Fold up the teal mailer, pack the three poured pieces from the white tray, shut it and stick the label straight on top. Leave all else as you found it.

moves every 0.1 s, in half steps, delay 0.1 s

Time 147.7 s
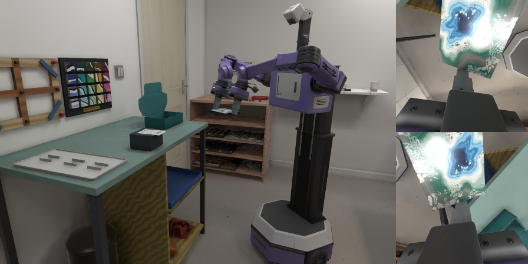C516 R525572614473595485420469449000e555505704 L547571579475595482580531551000e615503525

B511501480
B510501480
B510501481
B510501483
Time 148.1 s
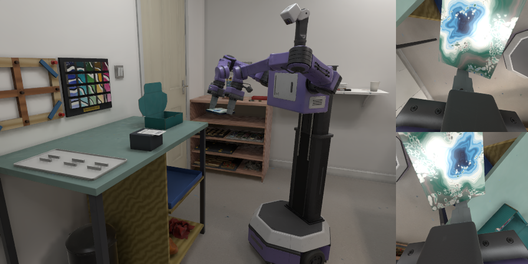C516 R520572618472595486417469453000e554505707 L541571582474595483582531548000e607503526

B509501485
B507501486
B506501489
R510496492496498499500 B505501493
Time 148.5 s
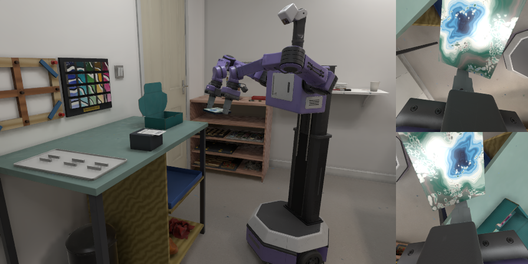C516 R517572622472595487416469456000e554505709 L536571585474595484584530545000e599503526

hold
B502501498
R508498490 B502501500
B503501498
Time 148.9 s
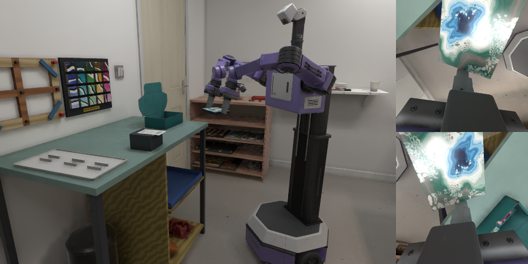C516 R516571624471595487415469457000e554505711 L535571586473595485584531544000e597503527

B505501495
B507501492
B508501488
B509501485
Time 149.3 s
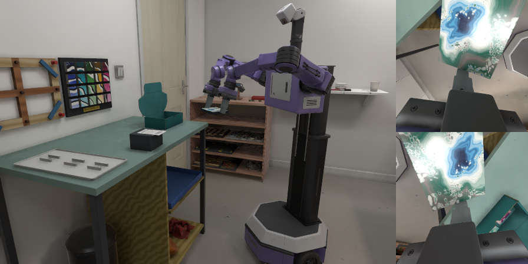C516 R514571624471595487415469458000e553505711 L533571587473595485585531543000e594503527

B510501484
B511501483
B511501482
B511501481
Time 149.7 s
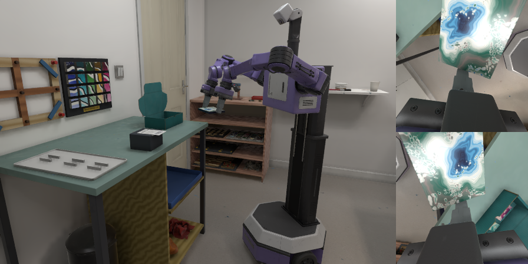C516 R510571628471595488414469461000e552505713 L527571590473595486586531540000e587503528

B511501481
B510501482
B509501483
B508501485
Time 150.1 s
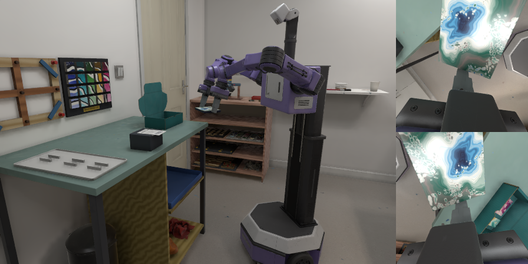C516 R506572633470595490412469464000e551505716 L522571594472595487588531536000e579503529

B508501488
B506501490
B504501493
hold
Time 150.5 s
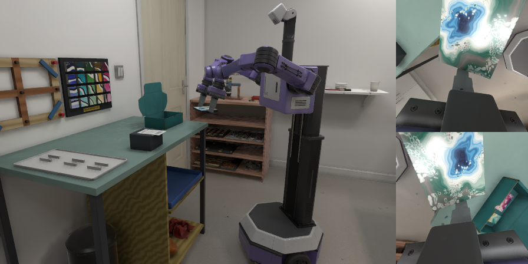C516 R504572636470595491411469467000e551505718 L518571597472595488589531534000e573503531

B504501497
B512501487
B523500470
R498502489 B534499448
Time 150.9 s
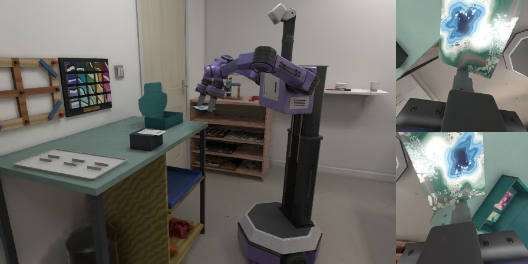C516 R502571637469595491411468468000e550505718 L516571598471595488589531533000e570503531

R497504495 L491502514 B544498431
L494500519 B551496421
B554495415
B555495416
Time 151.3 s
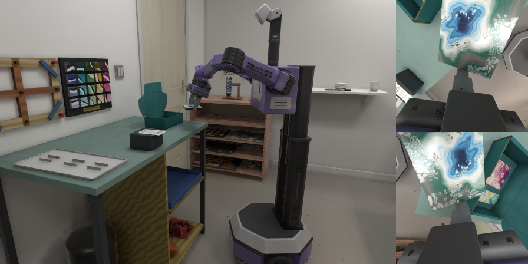C516 R486571659469595496406469484000e548505729 L493571618470595494594531516000e539503540

R507498489 B554495422
B550495428
B543496438
B533496453
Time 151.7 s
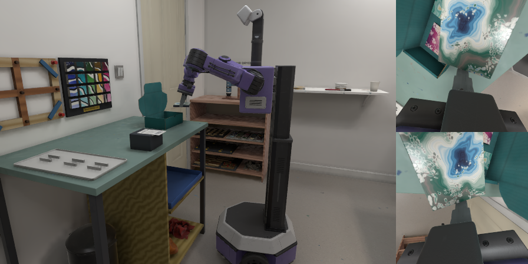C516 R474572689469595503405469504000e551505744 L473572647470595500595530496000e501503562

B522497469
R506494483 L509494504 B510498486
R505494479 L508494500
hold
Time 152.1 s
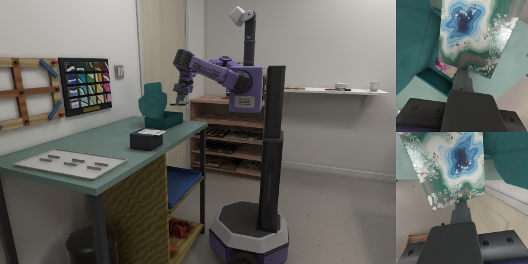C516 R472572701469595505406469512000e553505750 L467572659470595502595530489000e485503575

R502496484
hold
hold
hold
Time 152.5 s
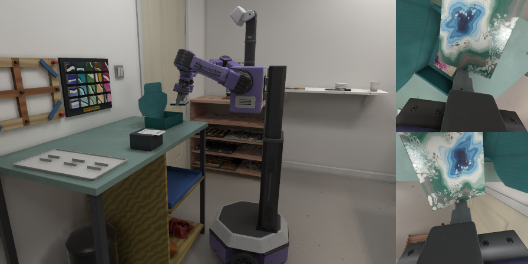C516 R472572699469595505406469511000e553505750 L467571658469595502595531489000e485503574

hold
R484506462496506501500 L475506484504510501500 B500500500
R464516441496516501500 L444516465504518501500
R450524423496520499500 L421524449504522499500e491544432
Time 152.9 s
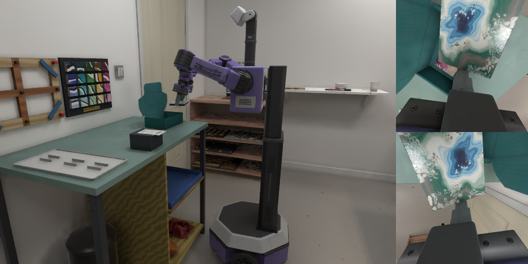C516 R471572697469595506406468514000e551505749 L465572656469595503594531486000e485503573

R445524418498522500500 L418526445504524499500e492550435
R447524418498522502500 L420524447502524498500e497546440
R450522423495522503500 L425522450502524500500e500544445
R452522423495522503500 L425520452504524501500e503542451
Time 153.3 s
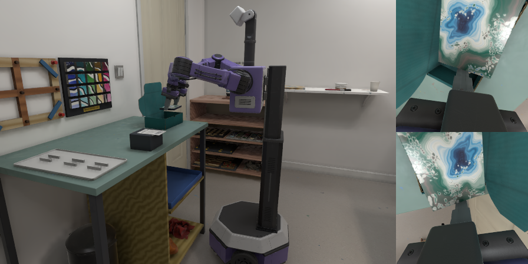C516 R461577684471595511409469528000e537503736 L449577644471595507591530473000e484512560

R451520425495520503500 L430520456504524501500e503538458
R466514443 L451516471
R483504467498506502500
L501498506502504500500
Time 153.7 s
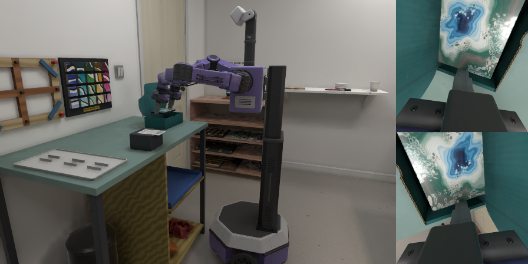C516 R453581674472595514413469538000e528505723 L437581636472595511588531463000e484518553

R501496494495500503500
hold
hold
L505500507
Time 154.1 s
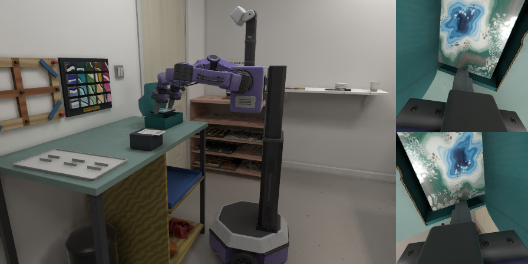C516 R453581675471595514414468539000e527505722 L437581636471595511587531462000e484518552

hold
hold
hold
hold
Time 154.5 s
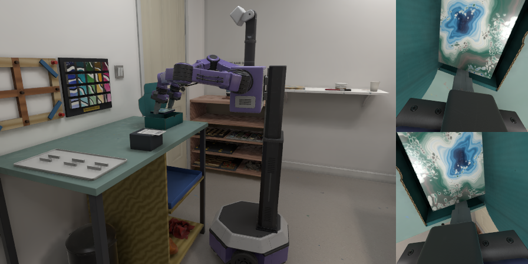C516 R453581674471595514414468539000e527505722 L437581636471595511587531462000e484518552

hold
R500524492e496514501 L508524510
R504548493e491528502 L510550512
R504564493e488534499 L510566512
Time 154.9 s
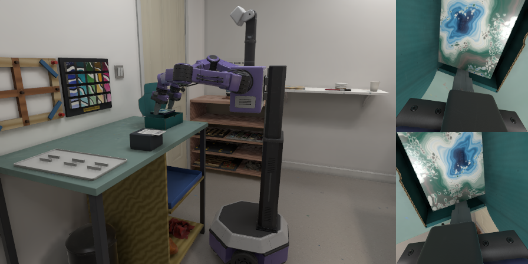C516 R453583674471595514414468539000e527505722 L437583636471595511587531462000e484519553

R500562492e486534497 L508562510
R498552491 L506552508
R498542489 L508544508
R500532490 L506534510
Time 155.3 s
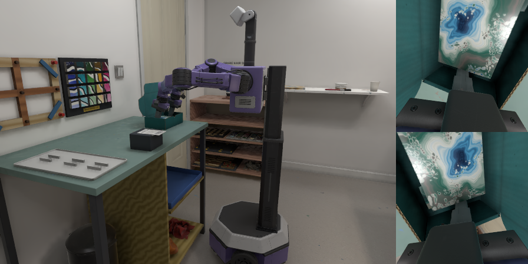C516 R454595675472595513413469539000e525511722 L437594636471595511587531462000e483524554

R500526492 L508528510
R498516491 L506516510
hold
R498500489
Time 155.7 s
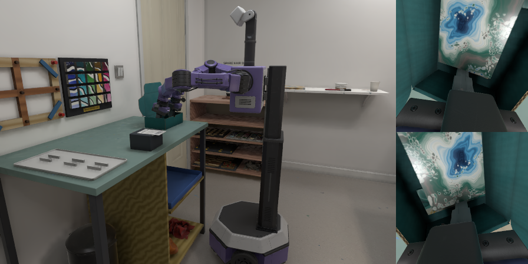C516 R454599675471595514413468539000e524514722 L437599636471595511587531462000e483526554

hold
hold
R501498494 L505498505
R503498497 L503498503
R504498501 L500498498
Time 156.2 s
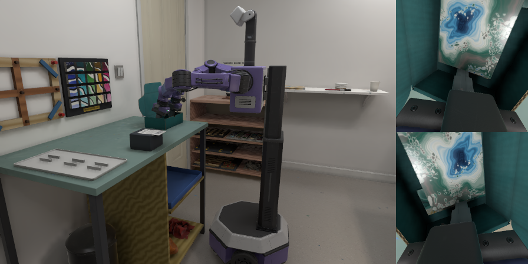C516 R454599675471595513413468539000e524514722 L437599636471595511587531461000e483526554

R503496503 L499496496
R503484505 L499484496
R502468502 L498466498
R502440502e510476508 L500440498e504480491
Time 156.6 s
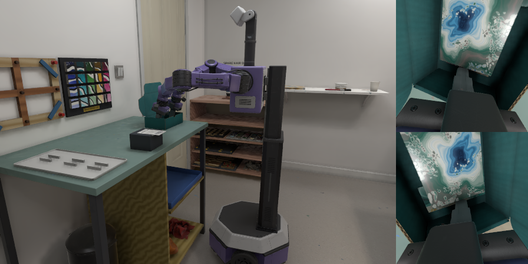C516 R454598675471595512413468539000e525513723 L437598636472595512587531462000e483525553

R500420500e515468507 L500420498e505474489
R502408500e517462506 L502410500e506468491
R502412500e516460502 L500412500
R502442500e510474500 L500440500
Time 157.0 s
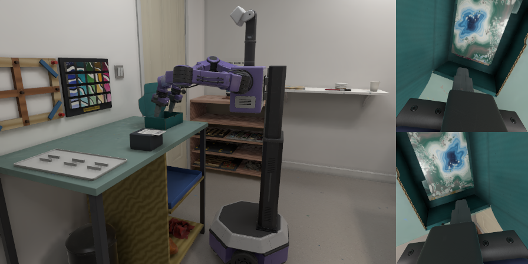C516 R454583675471595512414468539000e528507724 L437583635471595513587531461000e484521551

R500474500
hold
hold
hold
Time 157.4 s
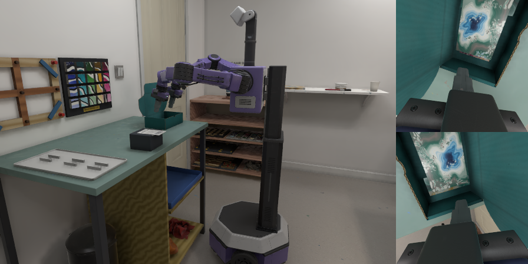C516 R455578675471595512413468539000e529504725 L437578635472595513587531461000e485518551

hold
hold
R502500500
L500498500
R502500500
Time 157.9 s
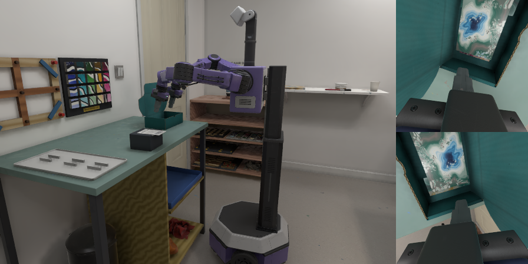C516 R455578675471595512413468539000e529504725 L437578635472595513587531461000e485518551

L502498500
hold
hold
hold
R500452500 L500452500
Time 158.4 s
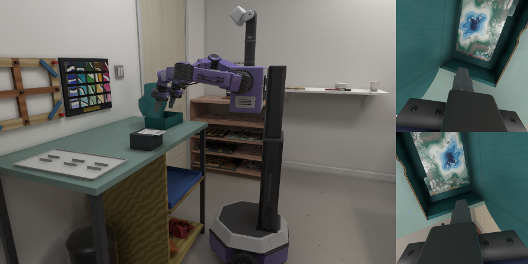C516 R455578675471595512413468539000e529504725 L437577635472595513587531461000e485517551

R500412500e517464498 L500414500
R502416498e515468497 L502418500
Re506488499 L504462501
hold
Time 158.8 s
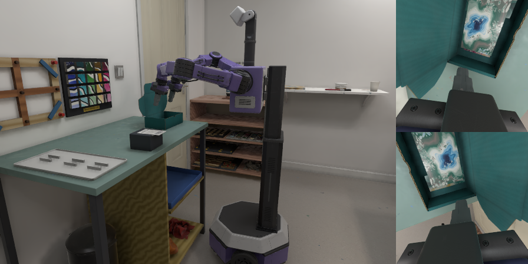C516 R455566675471595512414468539000e532499725 L437566635471595513587531461000e486512551

L496502501
hold
hold
hold
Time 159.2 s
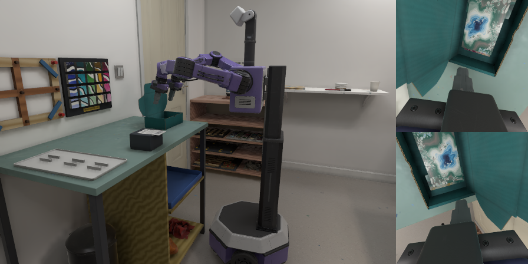C516 R455566675471595512413469539000e532499725 L437566636472595512587531461000e486512551

R502498500
R500498500 L500498500
hold
hold
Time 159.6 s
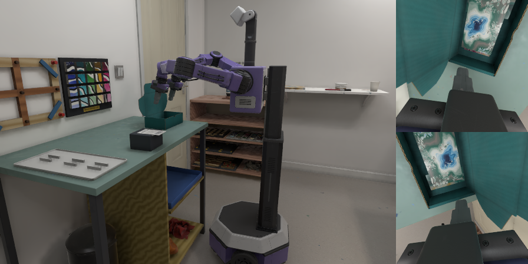C516 R455565675471595512413468539000e532498725 L437565636472595513587531461000e486512551

L502500498
hold
hold
B504500503
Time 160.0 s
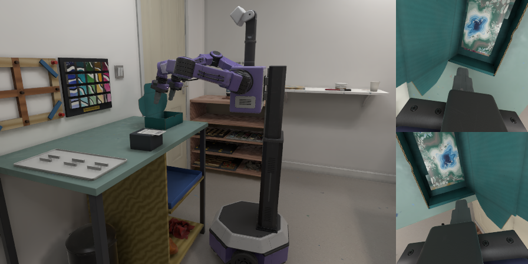C516 R455565675471595512414468539000e532498725 L437565635472595513587531461000e486512551

B513500511
B521500519
R494504501 B520500519
hold
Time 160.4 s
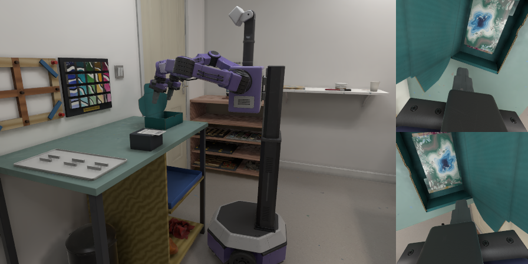C516 R450565673470595511413468537000e525498724 L434565633471595512588531464000e483512550

hold
hold
hold
hold
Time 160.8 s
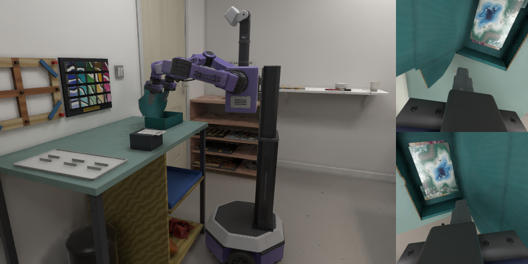C516 R446565671470595511412468535000e521498724 L430565630471595511589531466000e483512549

hold
hold
hold
hold
